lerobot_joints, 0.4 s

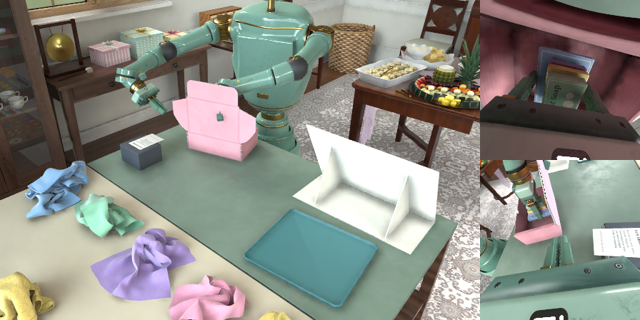R joints 82 38 -69 44 161 -100 -58, 632 -247 933, 2 83 -55, 100 -4 -2, 4. L joints 94 3 -104 64 117 -88 88, 553 -2 827, -1 -1 -100, 0 -100 1, 84. Torso joints 269. Base. Camera 1888 688 1625, -78 -36 -52, -43 90 1
{"right_j1.pos": 81.9, "right_j2.pos": 37.7, "right_j3.pos": -68.9, "right_j4.pos": 43.6, "right_j5.pos": 160.6, "right_j6.pos": -100.2, "right_j7.pos": -58.0, "right_grip.pos": 4, "left_j1.pos": 94.4, "left_j2.pos": 3.2, "left_j3.pos": -104.0, "left_j4.pos": 64.2, "left_j5.pos": 117.1, "left_j6.pos": -88.3, "left_j7.pos": 87.6, "left_grip.pos": 76, "t1.pos": 269.0, "forward.pos": 0.0, "left.pos": 0.0, "turn_left.pos": 0.0}

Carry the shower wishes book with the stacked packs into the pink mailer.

{"right_j1.pos": 80.1, "right_j2.pos": 25.0, "right_j3.pos": -55.5, "right_j4.pos": 30.8, "right_j5.pos": 150.3, "right_j6.pos": -105.6, "right_j7.pos": -59.2, "right_grip.pos": 7, "left_j1.pos": 91.1, "left_j2.pos": 2.0, "left_j3.pos": -104.7, "left_j4.pos": 61.0, "left_j5.pos": 114.0, "left_j6.pos": -85.4, "left_j7.pos": 85.3, "left_grip.pos": 67, "t1.pos": 269.1, "forward.pos": 0.1, "left.pos": -0.1, "turn_left.pos": 0.0}
